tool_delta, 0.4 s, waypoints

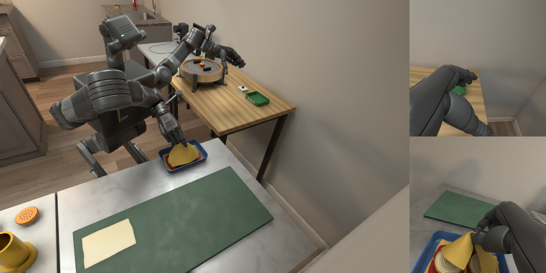R -49 552 595, 48 85 -24, 28 -40 -87, 0, tips 15 49 123, 16 64 125, 6 45 63, -10 43 56, -22 42 51. L 165 364 929, 55 67 -50, -74 11 -66, 96, tips 15 12 123, 21 -106 124, 4 -106 125, -13 -107 122, -28 -104 102. Base. Camera 643, 4 65 76, 100 -6 0

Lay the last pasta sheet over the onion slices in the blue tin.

R488467517500500500501t502516493i502481494m500500500r500500500l501500501 L501500500500500500500 B500500500
